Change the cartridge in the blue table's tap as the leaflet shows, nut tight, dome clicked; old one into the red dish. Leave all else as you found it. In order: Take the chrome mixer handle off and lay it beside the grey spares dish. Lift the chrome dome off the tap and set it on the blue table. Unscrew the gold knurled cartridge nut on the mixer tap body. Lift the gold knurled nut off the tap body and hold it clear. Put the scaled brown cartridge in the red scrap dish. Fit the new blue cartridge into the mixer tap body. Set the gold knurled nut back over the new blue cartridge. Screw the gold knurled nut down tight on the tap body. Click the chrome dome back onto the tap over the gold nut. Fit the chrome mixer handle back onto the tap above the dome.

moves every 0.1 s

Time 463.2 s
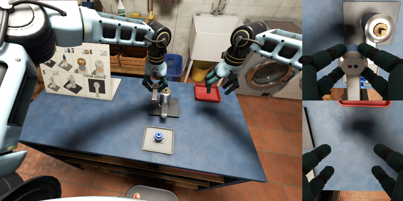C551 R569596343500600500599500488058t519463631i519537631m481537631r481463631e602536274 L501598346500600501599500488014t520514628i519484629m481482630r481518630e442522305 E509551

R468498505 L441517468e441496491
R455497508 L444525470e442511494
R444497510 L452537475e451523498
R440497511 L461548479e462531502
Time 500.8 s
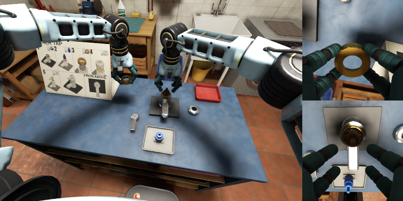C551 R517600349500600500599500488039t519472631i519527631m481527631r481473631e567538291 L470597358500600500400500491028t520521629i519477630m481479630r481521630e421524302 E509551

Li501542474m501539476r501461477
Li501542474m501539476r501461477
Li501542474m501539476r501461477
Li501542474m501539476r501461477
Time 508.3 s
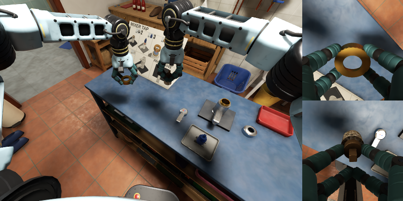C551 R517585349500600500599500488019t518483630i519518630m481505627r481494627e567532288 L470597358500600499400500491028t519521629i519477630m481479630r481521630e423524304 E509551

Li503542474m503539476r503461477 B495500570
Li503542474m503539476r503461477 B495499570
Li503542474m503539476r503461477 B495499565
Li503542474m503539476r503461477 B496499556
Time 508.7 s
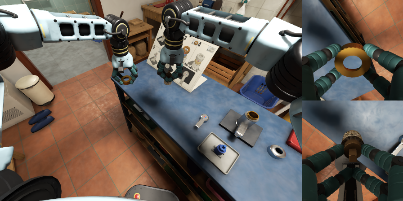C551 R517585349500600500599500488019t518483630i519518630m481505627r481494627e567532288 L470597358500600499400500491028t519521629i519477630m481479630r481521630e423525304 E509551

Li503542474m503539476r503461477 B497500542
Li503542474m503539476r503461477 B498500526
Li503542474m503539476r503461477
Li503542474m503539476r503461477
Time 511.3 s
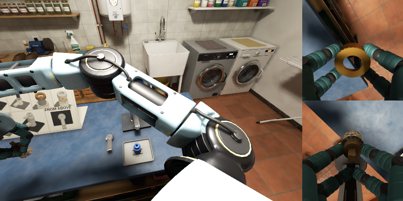C540 R395589290500600500549500587019t518482631i519517630m481505627r481493627e469536312 L369601251500600500470500405028t519521629i519477630m481479630r481521630e401529183 E442540

Rt500515495 Li503542474m503539476r503461477 E446492
Rm500494496r500507496 Li503542473m503539475r503461476
Rr500506496 Li503542473m503539475r503461476
Li503542474m503539476r503461477
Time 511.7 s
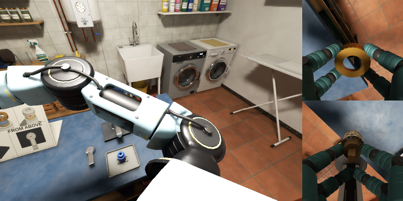C539 R388590276500600500537500593019t518482631i519517630m481505626r481493626e458536307 L367602233501600500483500401028t519521629i519477630m481479630r481521630e408529170 E434539

Rm500494496 Li503542474m503539476r503461477
Li503542474m503539476r504461477
Rm500495497r500505497 Li503542473m503539475r504461476
R504500503m500494497r500506497 Li503542473m503539475r504461476
R516501518500504500500 Li503542474m504539476r504461477
R529502535500508500500m500493497r500507497 Li503542474m504539476r504461477
R540503549500511500500t500516493i500476488m500491495r500509495 Li503542473m504539475r504461476
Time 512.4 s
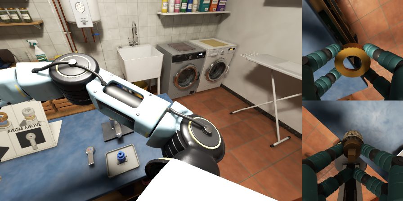C539 R391590280500600500540500592019t518482631i519517630m481505626r481493626e462535313 L367602233501600500483500401028t519521629i519477630m481479630r481521630e409529171 E434539

R544504554500511500500t500519492i500471485m500486493r500514493 Li503542473m504539475r504461476
R545504555500511500500t500522490i500467481m500482489r500518490 Li503542474m504539476r504461477
R545504554500511499500t500525488i500464477m500479486r500522487 Li503542474m504539476r504461477
R544504554500512499500t500528486i500461473m500476483r500525483 Li503542473m504539475r504461476
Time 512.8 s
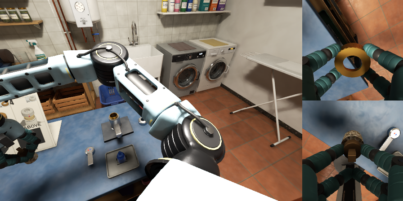C539 R405592298499600500551500586018t518483631i519517630m481505625r481494626e475535331 L367602232501600500483500401028t519521629i519477630m481479630r481521630e408529170 E434539

R544504553500512499500t500530483i500458469m500472479r500528479e547503535 Li504542473m504539475r504461476
R544504554500512499500t500530484e548504531 Li504542473m504539475r504461476
R545505554500512499500e549506527 Li504542474m504539476r504461477
R545504554500512499500 Li504542474m504539476r504461477
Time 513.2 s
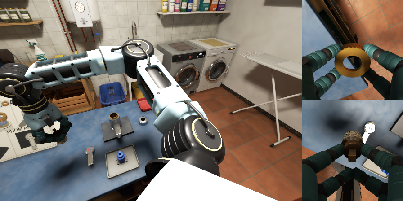C539 R419593316499600500563500578018t518483630i519517630m481504625r481495626e492536342 L367602233501600500483500401028t519521629i519477630m481479630r481521630e408529170 E434539

R545505553500512499500 Li504542473m504539475r504461476
R544504553500511499500 Li504542473m504539475r504461476
R544505553500511499500 Li504542473m504539475r504461476
R544504553500511499500 Li504542474m504539476r504461477
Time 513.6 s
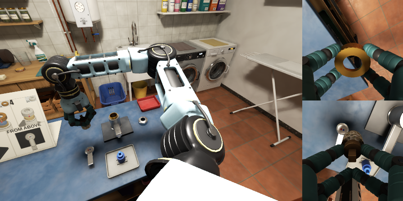C539 R434595334499600500572501569018t518483630i519517630m481504625r481495626e510541349 L366601233501600500483500401028t519521629i519477630m481479630r481521630e408529170 E434539

R544504553500512499500 Li504542474m504539476r504461477
R544504553501512499500 Li504542473m504539475r504461476
R544504553501512499500 Li504542473m504539475r504461476
R544504553501512499500 Li504542473m504539475r504461476
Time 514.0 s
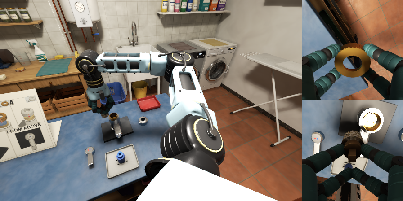C539 R448597352499600500581501558018t518483630i519517630m481504625r481495626e525547350 L366601233501600500483500401028t519521629i519477630m481479630r481521630e408529170 E434539

R544504553501512499500 Li504542474m504539476r504461477
R544505553501512499500 Li504542474m504539476r504461477
R544505553501511499500 Li504542473m504539475r504461476
R544504553501511499500 Li504542473m504539475r504461476
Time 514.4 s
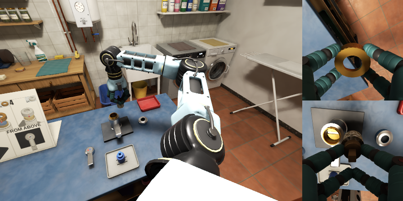C539 R462598371500600500588500547018t518483630i519517630m481504625r481495626e536552349 L366601233500600500483500401028t519521629i519477630m481479630r481521630e408529170 E434539

R544504553501512499500 Li504542473m504539475r504461476
R544504553501512499500 Li504542473m504539475r504461476
R544504553501512500500 Li504542473m504539475r504461476
R544504553501511500500 Li504542473m504539475r504461476
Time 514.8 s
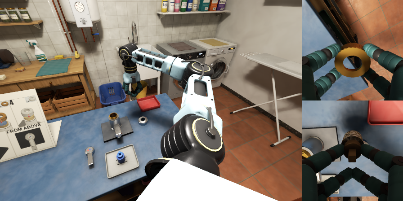C539 R476600389500600499594500535018t518483630i519517630m481504625r481495626e540555347 L366601233500600500483500401028t519521629i519477630m481479630r481521630e408529170 E434539

R544506552501511500500 Li504542473m504539475r504461476
R542515550501511499500 Li504542473m504539475r504461476
R538526545501510499500 Li504542473m504539475r504461476
R530540535502508499500 Li504542473m504539475r504461476
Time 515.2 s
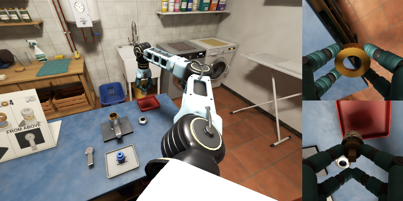C539 R490605406500600499597501522018t518483630i519517630m481504625r481495626e539555348 L366601232500600500483500401028t519521629i519477630m481479630r481521630e407529170 E434539

R521548524502506499500 Li504542473m504539475r504461476
R513545513 Li504542473m504539475r504461476
R506534505 Li504542473m504539475r504461476
R503519501 Li504542473m504539475r504461476
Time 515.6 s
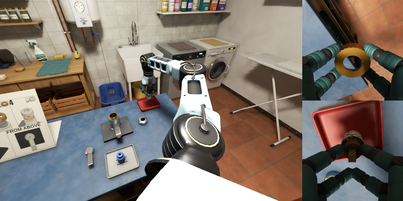C539 R495620412501600499598499517018t518483630i519517630m481504625r481495626e537556348 L366601232500600500483500401028t519521629i519477630m481479630r481521630e408529170 E434539

Li504542473m504539475r504461476
Li504542473m504539475r504461476
Rt500525488i500463476m500478485r500522485 Li504542473m504539475r504461476
Rt500519492i500470484m500485492r500515492 Li504542473m504539475r504461476
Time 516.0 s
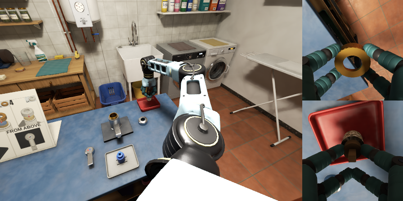C539 R495622413501600500598499517018t518483630i519517630m481504626r481495626e536556348 L366601232500600500483500401028t519521629i519477630m481479630r481521630e408529170 E434539

Rt500513496i500478490m500492497r500507497 Li504542473m504539475r504461476
Li504542473m504539475r504461476
Rt500514495r500508496 Li504542473m504539476r504461477
R500499497 Li504542473m504539476r504461477
R499499496 Li504542473m504539475r504461476
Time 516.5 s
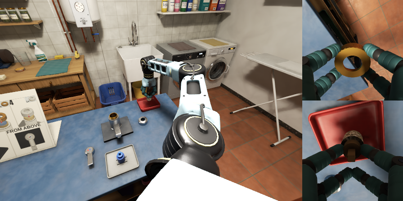C539 R495622413501600500598499517019t518482631i519517630m481505627r481494627e537556348 L366601232500600500483500401028t519521629i519477630m481479630r481521630e408529170 E434539

Li504542473m504539475r504461476
Li504542473m504539476r504461477
Li504542473m504539476r504461477
Li504542473m504539476r504461477
Li504542473m504539476r504461477
R501500499 Li504542473m504539476r504461477
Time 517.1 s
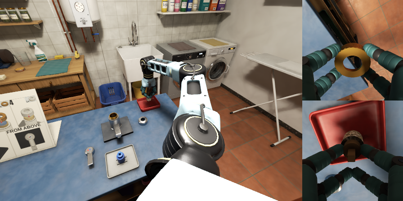C539 R495622412501600500598499517019t518482631i519517630m481505627r481494627e537556348 L366601232500600500483500401028t519521629i519477630m481479630r481521630e408529170 E434539

R501506499 Li504542473m504539476r504461477
R501514499 Li504542473m504539476r504461477
R501521498 Li504542473m504539476r505461477
R501524498t500510496i500485494m500494497r500506497 Li504542473m504539476r505461477
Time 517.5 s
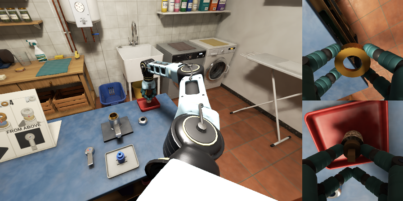C539 R495628412501600500598499517019t518482631i519517630m481505627r481494627e536557349 L366601232500600500483500401028t519521629i519477630m481479630r481521630e408529170 E434539

R501520498t500502499i500496499m500499499r500501499 Li504542473m504539476r505461477
R501514499t500498500i500502500m500502500r500498500 Li504542473m504539476r505461477
Rt500497500i500503500m500504500r500497500 Li504542473m505539476r505461477
Rt500494500i500506500m500509501r500492501 Li504542473m505539476r505461477
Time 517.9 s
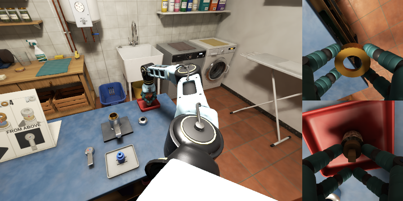C539 R495633412501600500598499517025t518479631i519520630m481508627r481491627e534558349 L366601232500600500483500401028t519521629i519477630m481479630r481521630e408529170 E434539

Rt500491500i500511500m500515503r500486503 Li504542473m505539476r505461477
Rt500494500i500509501m500515504r500486504 Li504542473m505539476r505461477
Rt500498500i500503501m500512503r500488503 Li504542473m505539476r505461477
Li504542473m505539476r505461477
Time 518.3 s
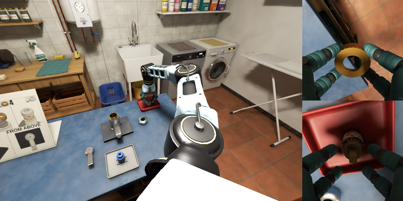C539 R495633412501600500598499517040t518472631i519528631m481523631r481476631e534558349 L366601232500600500483500401028t519521629i519477630m481479630r481521630e408529170 E434539

Ri500499500m500504501 Li504542473m505539476r505461477
Rm500503500r500498500 Lt498474489i504542473m505539476r505461477
Rr500498500 Li504542473m505539476r505461477
Li504542473m505539476r505461477
R501493498 Li505542473m505539475r505461476
R501484498 Li505542473m505539475r505461476
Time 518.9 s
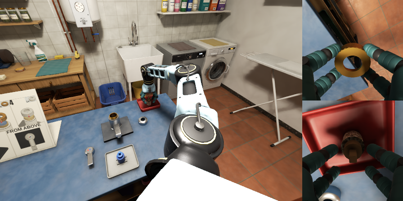C539 R495632412501600500598499517038t518473631i519527631m481527631r481473631e534557349 L366601232500600500483500401028t519522629i519477630m481479630r481521630e408529170 E434539

R500470498 Li505542473m505539475r505461476
R500457497 Lt498474488i505542473m505539476r505461477
R497452486500499500500 Li505542473m505539476r505461477
R492454470500498500500 Li505542473m505539475r505461476
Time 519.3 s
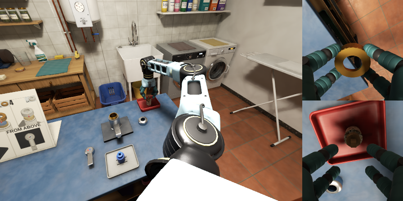C539 R495620411500600501598500518038t518473631i519527631m481527631r481473631e538556348 L366601232500600500483500401028t519522629i519477630m481479630r481521630e408529170 E434539

R488466452500497500500 Li505542473m505539475r505461476
R484480440499497500500 Li505542473m505539475r505461476
R483491433499497500500 Li505542473m505539476r505461477
R481497430499496500500e520508489 Li505542473m505539476r505461477
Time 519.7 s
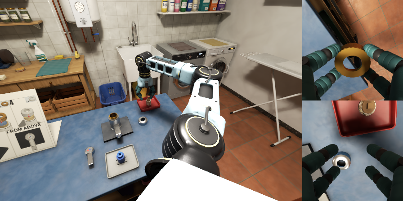C539 R490612394500600502598500521038t518473631i519527631m481527631r481473631e549558344 L366601232501600500483500401028t519522629i519477630m481479630r481521630e407529170 E434539

R481498429499496500500e516508491 Li505542473m505539475r505461476
R481499429498496500500e512507493 Li505542473m505539475r505461476
R481499429498496500500e507503496 Li505542473m505539475r505461476
R481499429498496500500e501500499 Li505542473m505539476r505461477
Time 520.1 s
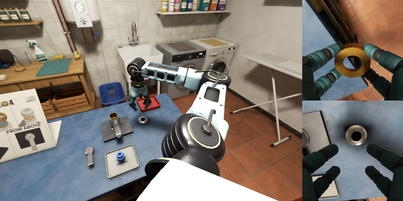C539 R483611371500600502597500525038t518473631i519527631m481527631r481473631e554560341 L366601233501600500483500401028t519522629i519477630m481479630r481521630e407529170 E434539

R481499428498496500500e498500501 Li505542473m505539476r505461477
R481498428498496500500 Li505542473m505539476r505461477
R482499429498496500500 Li505542473m505539475r505461476
R482499429498496500500 Li505542473m505539475r505461476
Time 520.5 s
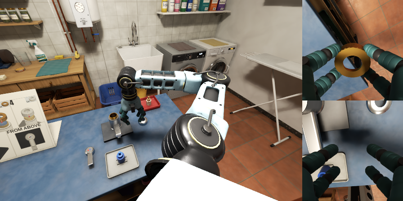C539 R477611348500600502595499530038t518473631i519527631m481527631r481473631e553560342 L366602233500600500483500401028t519522629i519477630m481479630r481521630e407529170 E434539

R482499429499496500500 Li505542473m505539476r505461477
R481499429499496500500 Li505542473m505539476r505461477
R482504431499496500500 Li505542473m505539476r505461477
R483511435 Li505542473m505539475r505461476
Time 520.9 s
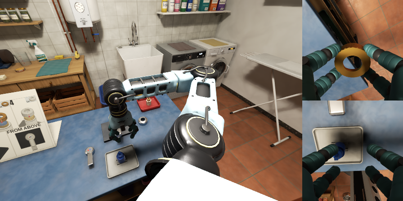C539 R470611325500600502594499534038t518473631i519527631m481527631r481473631e543556347 L366602233500600500483500401028t519522629i519477630m481479630r481521630e407529170 E434539

R488519450498497500500 Li505542473m505539475r505461476
R494523469 Li505542473m505539476r505461477
R498519485 Li505542473m505539476r505461477
R501511494 Li505542473m505539476r505461477
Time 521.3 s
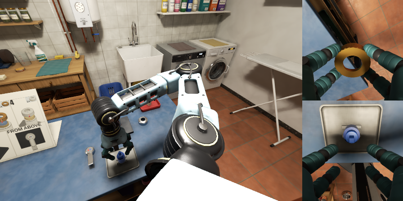C539 R467618313500600501593499537038t518473631i519527631m481527631r481473631e533555350 L366602233500600500483500401028t519522629i519477630m481479630r481521630e408529170 E434539

Li505542473m505539476r505461477
R501501498 Li505542473m505539476r505461477
Li505542473m505539476r505461477
Li505542473m505539476r505461477
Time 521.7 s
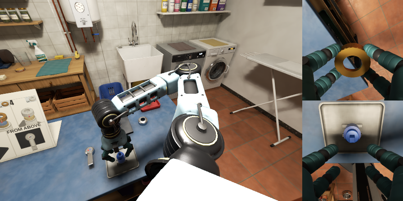C539 R467619312500600500593500537038t518473631i519527631m481527631r481473631e533556350 L366602233500600500483500401028t519522629i519477630m481479630r481521630e408529170 E434539

Li505542473m505539476r505461477
Li505542473m505539476r505461477
R501500500 Li505542473m505539476r505461477
Li505542473m505539476r505461477
R501500500 Li505542473m505539476r505461477
Li505542473m505539476r505461477
Li505542473m505539476r505461477
Li505542473m505539476r505461477
Li505542473m505539476r505461477
R501501499 Li505542473m505539476r505461477
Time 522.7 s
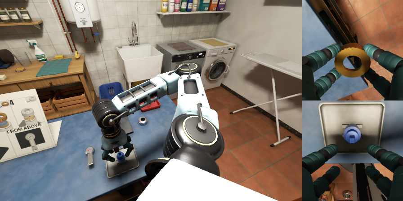C539 R467619312500600500593500537038t518473631i519527631m481527631r481473631e533556350 L366602233500600500483500401028t519522629i519477630m481479630r481521630e408529170 E434539

R501507500 Li505542473m505539476r505461477
R501514500 Li505542473m505539476r505461477
R500524501 Li505542473m505539476r505461477
R500529500 Li505542473m505539476r505461477
